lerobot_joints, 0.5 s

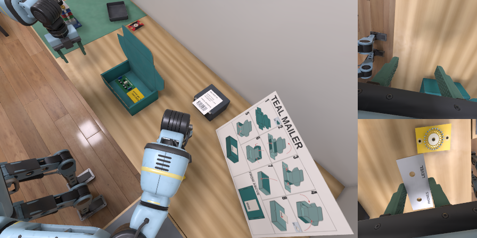R joints 108 48 -75 88 82 -96 -51, 568 -310 96, 0 -1 -100, -100 -1 0, 44. L joints 122 60 -90 116 91 -91 -33, 460 286 126, 1 0 -100, 100 0 1, 72. Torso joints 368. Base. Camera 428 -472 769, 30 33 -89, 79 -60 5
{"right_j1.pos": 108.4, "right_j2.pos": 47.6, "right_j3.pos": -75.4, "right_j4.pos": 88.4, "right_j5.pos": 81.7, "right_j6.pos": -96.4, "right_j7.pos": -51.0, "right_grip.pos": 40, "left_j1.pos": 122.0, "left_j2.pos": 60.0, "left_j3.pos": -89.7, "left_j4.pos": 116.4, "left_j5.pos": 91.3, "left_j6.pos": -91.3, "left_j7.pos": -33.4, "left_grip.pos": 66, "t1.pos": 367.9, "forward.pos": 0.0, "left.pos": 0.0, "turn_left.pos": 0.0}

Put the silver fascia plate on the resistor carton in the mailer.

{"right_j1.pos": 111.5, "right_j2.pos": 28.9, "right_j3.pos": -76.8, "right_j4.pos": 84.2, "right_j5.pos": 81.4, "right_j6.pos": -98.4, "right_j7.pos": -37.8, "right_grip.pos": 34, "left_j1.pos": 122.1, "left_j2.pos": 60.0, "left_j3.pos": -89.7, "left_j4.pos": 116.4, "left_j5.pos": 91.3, "left_j6.pos": -91.3, "left_j7.pos": -33.4, "left_grip.pos": 66, "t1.pos": 367.2, "forward.pos": 0.0, "left.pos": 0.0, "turn_left.pos": 0.0}
